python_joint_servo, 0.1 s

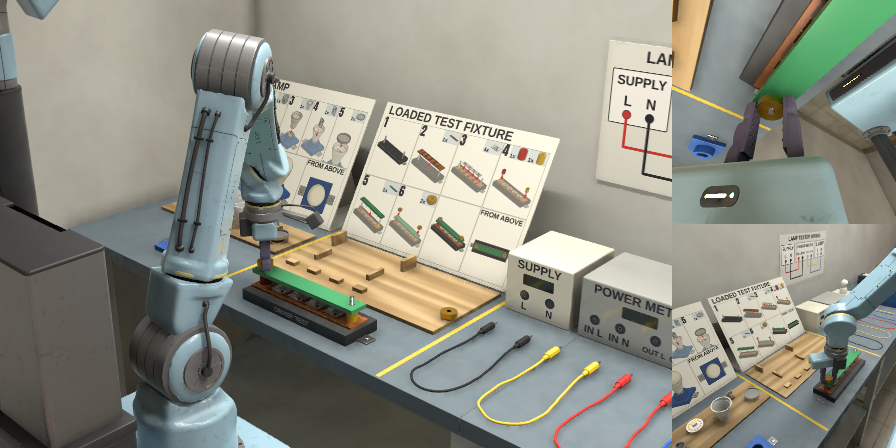R joints 4 15 39 126 -27 50 -111, 383 178 73, 0 0 -100, -63 -78 0, 27. Torso joints 379. Camera -598 -945 736, 67 65 -37, 69 -72 -1
arm.servo_j([0.075, 0.259, 0.672, 2.195, -0.469, 0.878, -1.935])
arm.gripper.move(0.027)
torso.move(0.379)

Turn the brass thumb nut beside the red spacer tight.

arm.servo_j([-0.007, 0.243, 0.586, 2.199, -0.417, 0.869, -1.525])
arm.gripper.move(0.017)
